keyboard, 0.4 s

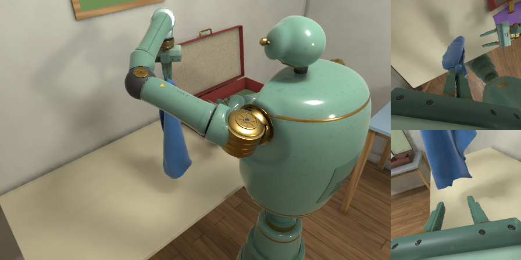R 19 795 1102, -75 42 -51, -56 0 83, 48. L -123 478 1030, -1 100 -1, 100 1 0, 5. Base. Camera 1037, -2 57 82, 100 4 0

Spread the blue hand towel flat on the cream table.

R> a4 f2 s6 x2 L> r1 e10 x5
